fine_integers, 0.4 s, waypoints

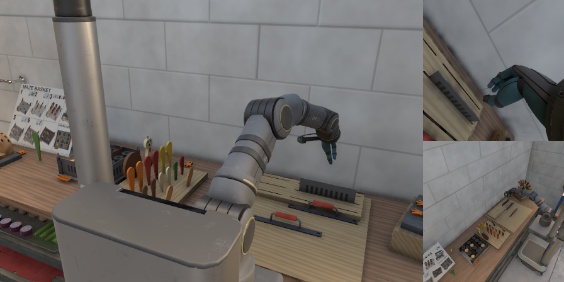R 703 -124 173, 13 -22 -97, 99 4 12, 17, tips 13 25 105, 18 55 106, 4 54 106. Base. Camera -412 -196 657, 84 39 -38, 42 -91 1
70285,-12383,17320,20120,20730,-996,1716,1267,2471,10451,1824,5452,10584,353,5442,10556,0,0,0

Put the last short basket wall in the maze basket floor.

70291,-12309,10232,20061,20847,-878,1708,1275,2403,10451,1820,5447,10585,355,5447,10553,0,0,0
